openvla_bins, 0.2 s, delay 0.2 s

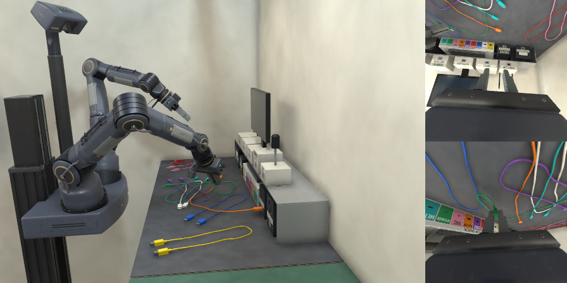R 15 157 1385, 33 69 64, -84 -9 53, 9. L -112 -106 1560, 73 66 20, -8 -21 97, 30. Base. Camera 521, -4 -98 -22

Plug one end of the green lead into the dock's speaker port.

144 131 119 131 171 137 0 128 128 128 128 128 128 70 128 128 128
